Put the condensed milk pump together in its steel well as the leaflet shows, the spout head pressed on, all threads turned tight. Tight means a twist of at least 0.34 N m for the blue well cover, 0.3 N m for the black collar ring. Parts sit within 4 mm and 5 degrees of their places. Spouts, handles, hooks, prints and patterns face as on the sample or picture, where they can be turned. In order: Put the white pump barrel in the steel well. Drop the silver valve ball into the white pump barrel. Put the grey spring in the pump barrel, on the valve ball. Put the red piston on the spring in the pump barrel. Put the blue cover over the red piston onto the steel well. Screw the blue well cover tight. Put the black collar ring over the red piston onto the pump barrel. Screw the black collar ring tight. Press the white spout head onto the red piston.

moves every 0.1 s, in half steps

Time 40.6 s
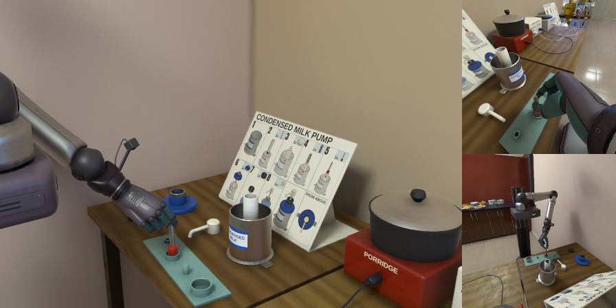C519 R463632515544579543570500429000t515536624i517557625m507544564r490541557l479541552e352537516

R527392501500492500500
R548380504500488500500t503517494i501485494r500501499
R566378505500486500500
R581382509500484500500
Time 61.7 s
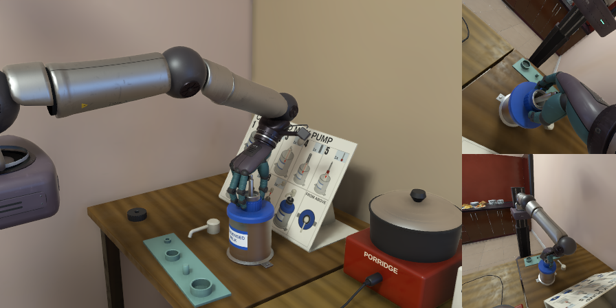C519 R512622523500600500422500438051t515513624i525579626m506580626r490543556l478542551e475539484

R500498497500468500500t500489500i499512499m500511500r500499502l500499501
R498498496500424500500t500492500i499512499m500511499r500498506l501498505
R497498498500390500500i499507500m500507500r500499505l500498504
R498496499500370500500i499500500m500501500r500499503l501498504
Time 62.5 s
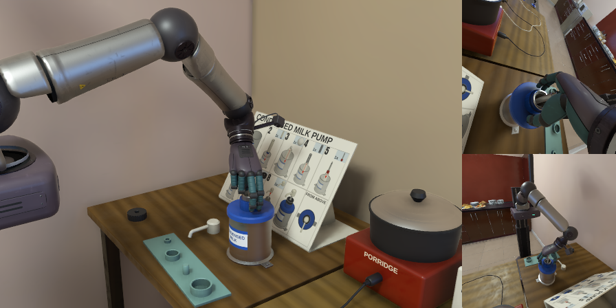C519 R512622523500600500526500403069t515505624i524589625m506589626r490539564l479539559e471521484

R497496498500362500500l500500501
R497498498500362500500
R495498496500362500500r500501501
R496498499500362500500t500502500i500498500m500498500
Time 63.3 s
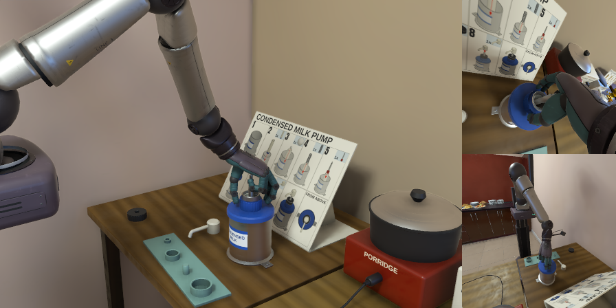C519 R512622523500600499599500515055t515512625i524581626m506582626r490540566l479539560e468498469

Rt500511500i500488500m500488500
R500500497502492501500t500500499i500501500m500500499
R501500498503532500500t500508499i500497499m500497498r500500498l500501499
R501500498501578498500t500517497i499494498m500493497r500500497l501500497e498522542
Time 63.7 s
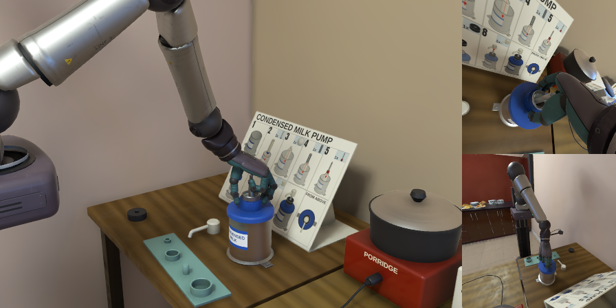C519 R512622522500600500599500517049t515514624i524577625m506578625r490540565l478539559e469497467

R501498498500612500500t501521497i499491499m500491498l501501497
R500498497500632500500t502523496i499490499m500490498r500500497
R500498497499640502500t503523496m500490498r500500497l501500498
R497498498497642500500t504524496l500500498
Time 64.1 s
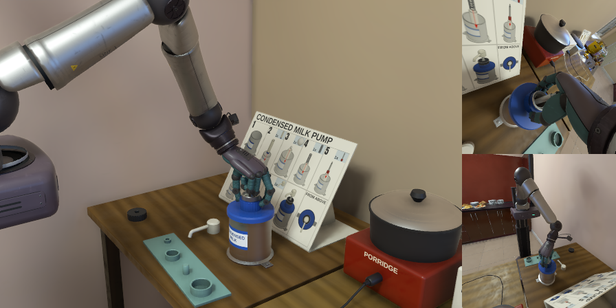C519 R512622523500600501587500450047t513514624i524575625m507576625r490540561l479539556e468504476

R497500498497642500500r500500497l500500498
R497500498499642502500t505524496l500500498
R497500498499642502500m499490498r500501497l500501498
R497500498499642502500
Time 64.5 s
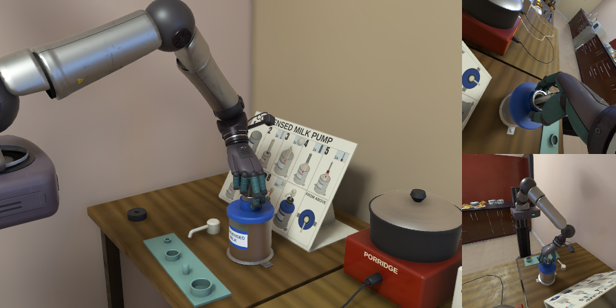C519 R512622522500600500527500404047t514515624i524576625m506577625r491541558l479540553e470516484

R497500498499642502500
R498500499500642500500t505523496r499501498l500501498
R498500499500642500500
R498500499500642500500t504520497m500490498
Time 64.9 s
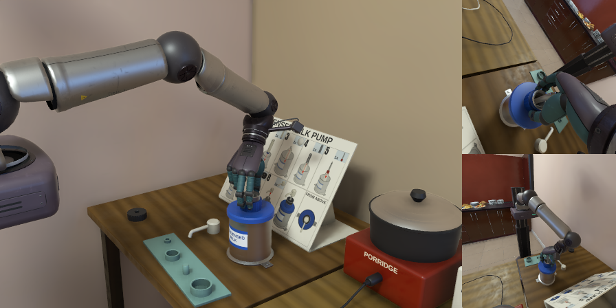C519 R512622523501600500452500412046t515516624i524577625m506578625r490542556l478541551e473532486

R500500497500614503500t501509499i499495499m500495499r500500501l500500501
R500500497500574503500t499499500i500499500m500501500
R500500497502534501500t499497500i500502500m500502500
R500498497500506500500t499495500i500504500m500504500
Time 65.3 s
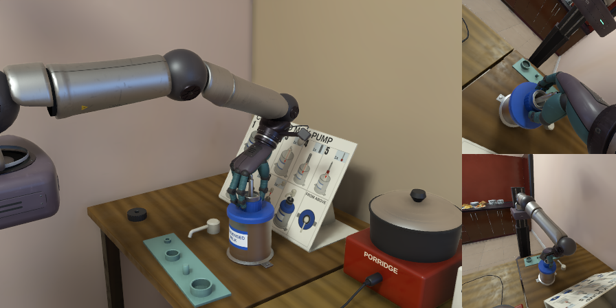C519 R512622523500600500422499437050t515514624i524578626m506580625r490542557l478541552e475540484

R498498499501468498500t500489500i500511500m500510500r500500502l501499502
R498498499501424498500t500492500i500510500m500510500l501498503
R498498499500390500500i500506500m500506500r500499506l500499502
R498498499500370500500m500501500l501498503e478424519
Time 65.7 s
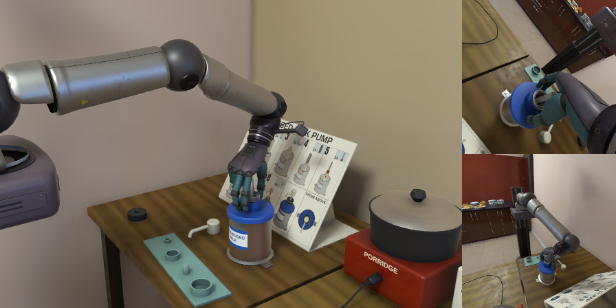C519 R512623523500600500452500412069t515505625i524589626m506589626r490541561l478540555e474535485

R498498499500364500500r500500504l501498503
R498496496500362500500r500500502l501499503
R497496498500362500500r500500502
R497496498500362500500
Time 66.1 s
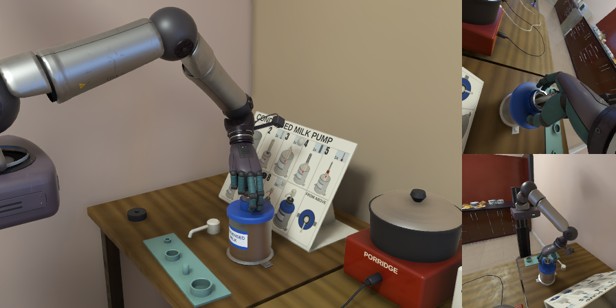C519 R512622523500600500525500403069t515505624i524589626m506589626r490541565l479538558e471521485

R498498499500362500500l500500501
R497498498500362500500r500500501
R497498498500362500500l500501501
R496498499500362500500t500502500i500498500m500498500
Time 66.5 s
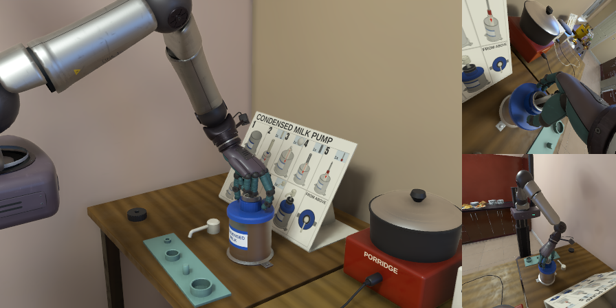C519 R513622523500600500585500448069t515505624i524589626m506589626r490541566l479539559e469507478

R496498499500362500500t501503500i500499500
R494498498500364500500t500501500m500499500
R492498497500388500500t500511500i500489500m500488500
R492500497502424501500t500511500
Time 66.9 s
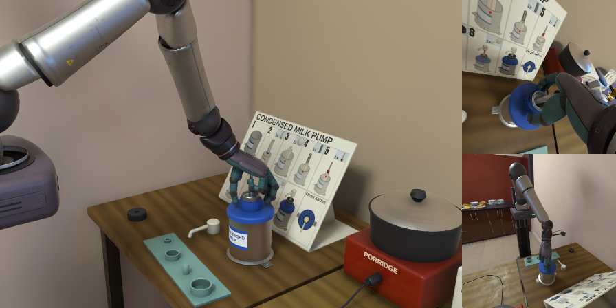C519 R512622523500600499599500515056t515511625i524582626m506582626r490541566l479539559e468499469

R495500496t500511500i500489500m500488500
R498500499503490500500t500501500m500499500
Rt500503500i500497500m500496499
Rt500512498i499494499m500493498r500500497l500500498
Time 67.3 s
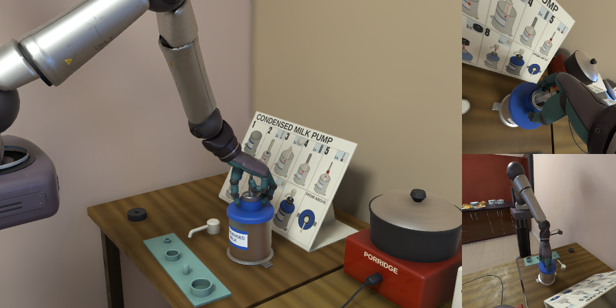C519 R512622523500600500597500524049t515514625i524577626m506578626r490541566l479539559e469497466

Rt501521496i499490498m500489497
R498498499500502500500t501521496i499490498m500489497r500500497l501500497
Rt501522496i499488498m500486497r500500497
Rr500500497l501501498
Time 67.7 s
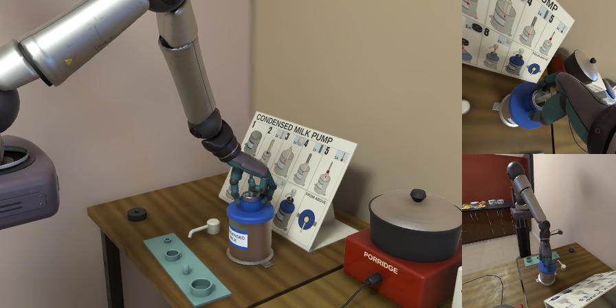C519 R512622523500600500597500523046t515516624i524577625m506577626r490540563l479539556e469498466

Rr500500497l500500498
R500498497500512500500t502522496r500500497l500500498
R501498498500550500500
R501500498500592500500m500487496r500501497l500501498
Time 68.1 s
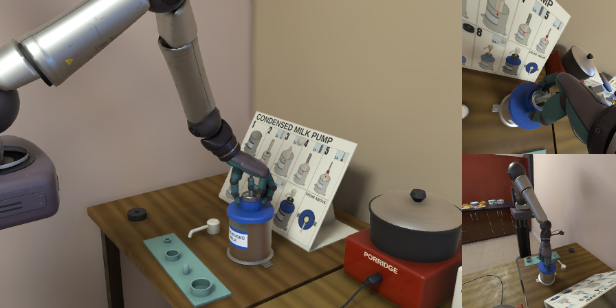C519 R512622523500600500599500510046t515515624i524576625m506576626r490540559l479540554e468498468

R498500499500622500500
R498500499500636500500
R497500498499640502500m500489497r499501498l500501498
R497500498499642502500
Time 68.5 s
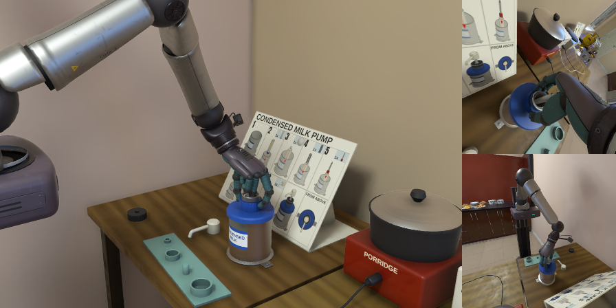C519 R512623523500600501581500442046t513514624i524575625m506576625r490542557l478541552e468505478

R497500498499642502500
R497500498499642502500
R496500499499640502500t505524496r500501500
R496500499499640502500
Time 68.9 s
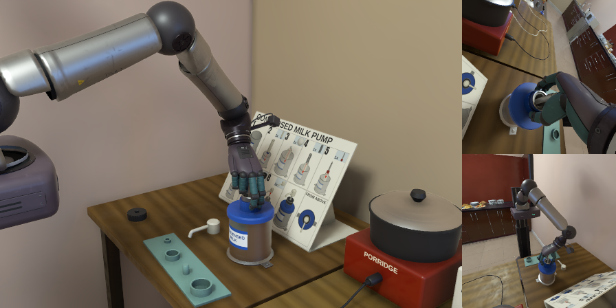C519 R512623522500600500517500402046t513515624i524575625m506576625r490542556l478541551e470518485

R497500500499640502500
R498500499500642500500
R498500499500642500500
R500500497500630500500t503515498i499492499m500491498
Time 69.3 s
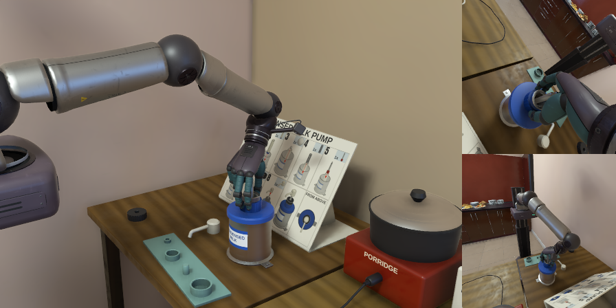C519 R512623523501600500444500417046t515516625i525577625m506577626r490543556l478541551e473533486

R500500497499592502500t500503500i500498500m500498500
R501500498500552503500t499498500i500501500m500501500
R501500498500518500500t499496500i500503500m500503500
R500500497500490500500t500494500i500506500m500506500r500500501l500500501
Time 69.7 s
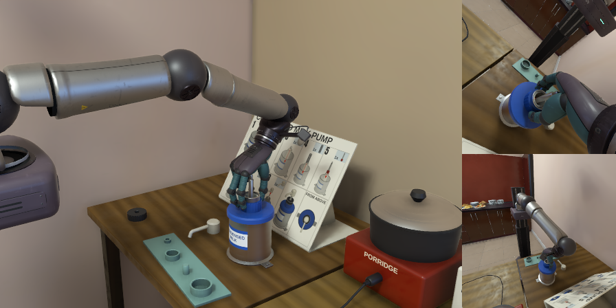C519 R512623523500600500422500437052t515513625i525579626m506580626r490543556l478541551e475540484

R500498497501446498500t500490499i499512499m500511499r500500503l500499503
R500498497501406498500t500493499i499510499m500509499r500499503
R497496498500378500500t500496500i499505500m500504500r500498507l501498506e479428521
R497496498500366500500l500500504
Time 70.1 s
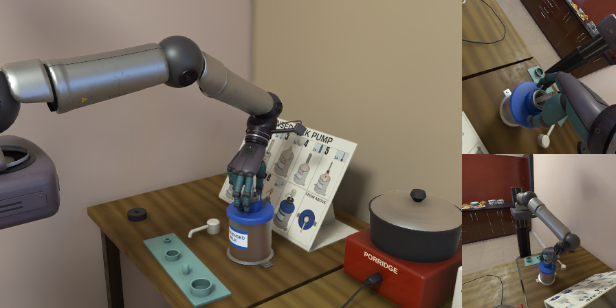C519 R512623523500600500460500408069t514505624i524590625m506589625r490541562l478540556e473534486

R498496499500364500500r500500504l500500503
R500498497500362500500i500499500r500500502l500500502
R498498499500362500500r500500502
R497498498500362500500
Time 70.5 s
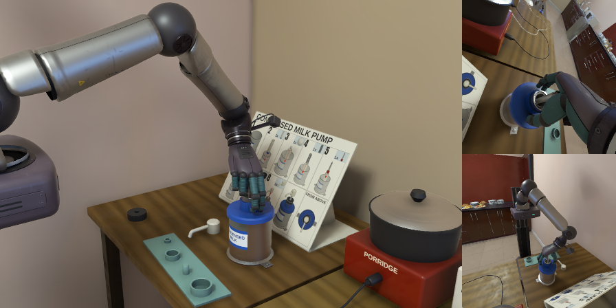C519 R512623523500600500534500406068t514505625i524588625m506588626r490541565l478540558e470519485

R497498498500362500500l501500501
R497498498500362500500
R497498498500362500500
R496498499500362500500t501504500i500496500m501496500
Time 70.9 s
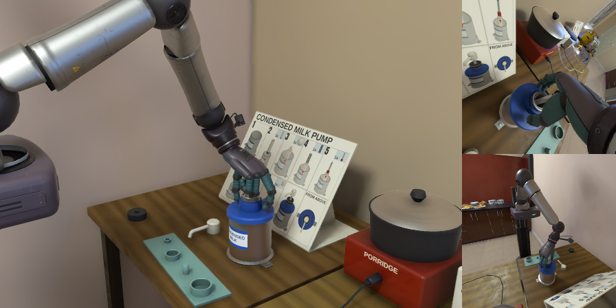C519 R513623523500600500590500456068t514505625i524588625m506588626r490541566l479540559e469506478

R496498499500362500500
R494498498500372500500t500511500i500488500m500488500
R494498495500406500500t500511500i500488500m500488500
R494500495502444501500t500511500i500488500m500488499
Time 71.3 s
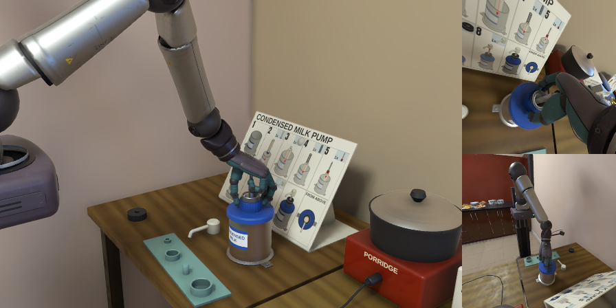C519 R512623523500600499598500519049t516513625i524578626m506578626r490541566l479540559e468498469

R498498496503478500500t500501500i500502500m500501499
R498500499503510500500t500509499i499498499m500498498r500500498l500500498
R500500500501554498500t500517497i499494498m500494497r500500497
R503500500500596500500t500518497i499491499m500491498l501500497
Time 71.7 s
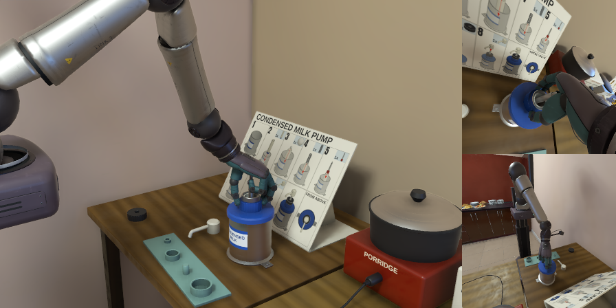C519 R512623522500600500599500517048t515515625i524578625m506578625r490541564l479540558e468498469

R501498498500624500500t502522496i499488499m499488498r500500497
R500498497500636500500r500500497l501501498
R497500498499640502500t504523496l500500498
R497500498499642502500r500500497l500500498
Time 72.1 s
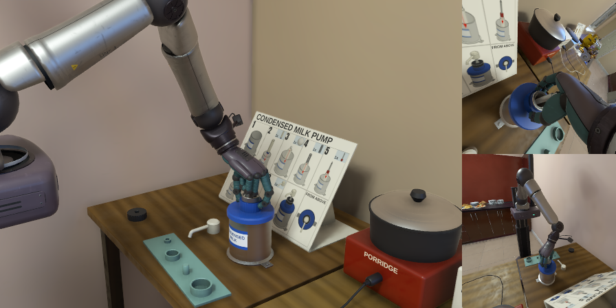C519 R512623523500600501582500442047t513514624i524576626m506576625r490540561l479540555e467504479

R497500498499644502500l500500498
R497500498499644502500
R497500498499642502500t505523496r500501497l500501498
R497500498499642502500
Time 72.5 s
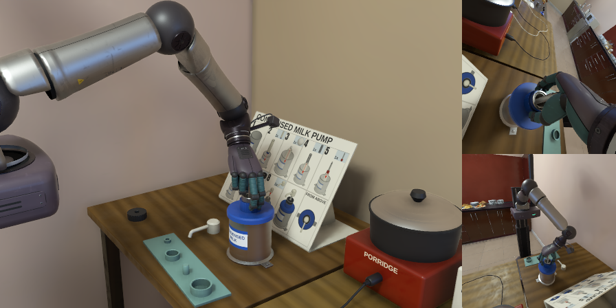C519 R512623522501600500518500402047t514514624i524576626m505576625r490541558l479541552e470518486

R498500499499642502500
R498500499502642501500
R498500499502642501500i499489498r499501499l500501499
R500500497502630501500t502514498i499492499m500493498r500501499
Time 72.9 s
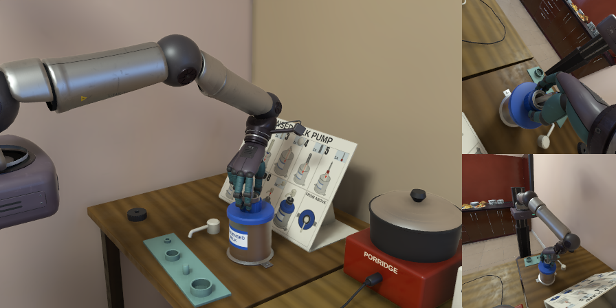C519 R512623523501600500444500417047t516515624i524577626m505577625r490542556l478541551e473533487

R500498497499594502500t500503500i500498500m500498500r501500500l500500501
Rt499498500i500501500m500501500r500499501l500499501
R501498498500520500500t500496500i500503500m500503500
R498500499503490500500t500493500i500507500m500506500
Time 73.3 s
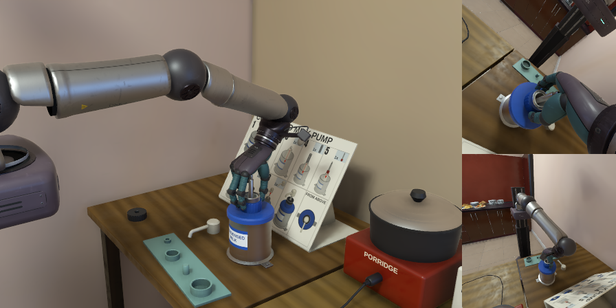C519 R512623523500600499422499437052t515512624i524580626m505580626r490541557l478541552e475540484

R498500499503446500500t501490499i499512499m500512499r500498503l500500502
R498498499501406498500t500493500i500509500m501509500r500499506l501497503
R498498499500378500500t500497500i500504500m501505500r500500504l501499505
R498496499500366500500m501500500r500500503
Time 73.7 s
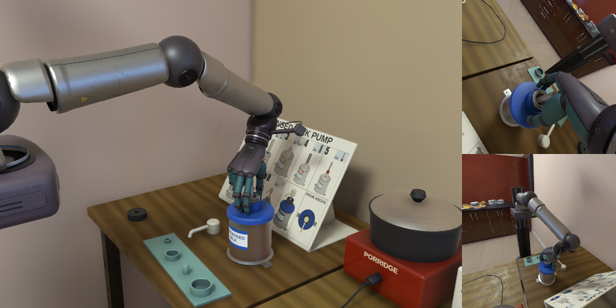C519 R512623523500600500460501408070t515504624i524589626m506589626r490540562l479539556e473534486

R498496499500364500500t500501500m500499500r500500502l500500503
R498496499500362500500r500500502l500500502
R498498499500362500500r500500502l500500502
R497498498500362500500r500500502
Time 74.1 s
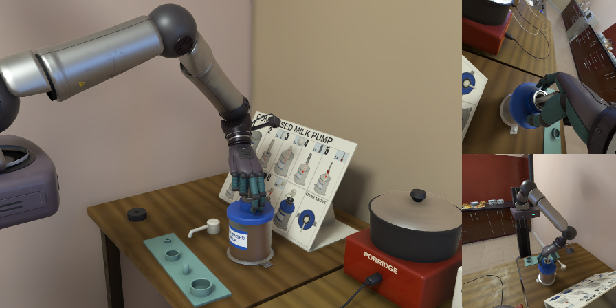C519 R512623523500600500535500406069t515505624i524589626m506588625r490540564l478539559e471519485

R497498498500362500500
R497498498500362500500r500501501
R497498498500362500500
R496498499500362500500t500504500i500497500m500496500
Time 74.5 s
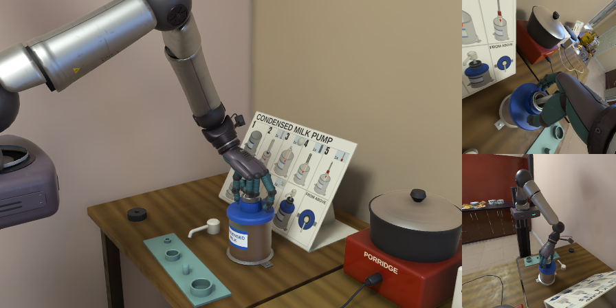C519 R513623523500600500590500456068t515505624i524589626m506588625r490540566l478539559e469506478

R494498498501362498500
R494498498501372498500t500512500i500489500m500488500
R492500497502406501500t500512500i500489500m500488500
R494500495502444501500t500511500i500489500m500488500
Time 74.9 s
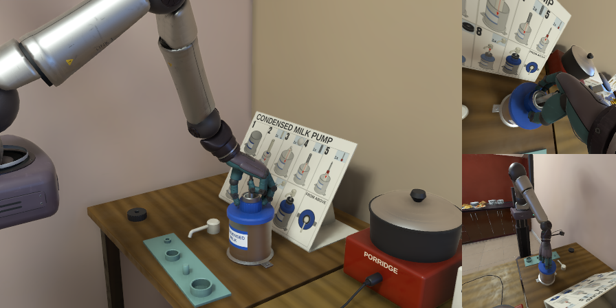C519 R512623523500600500598500519049t516514625i524578626m506578626r490540566l478539559e469498469

R500498497502478501500t500497500m500499500
R500500497500496500500t499503499i499497499m500497498
R500500497500504500500t500512498i499494498m500493497r500500498l501500498
Rt501522496i499491498m500489497r500500497
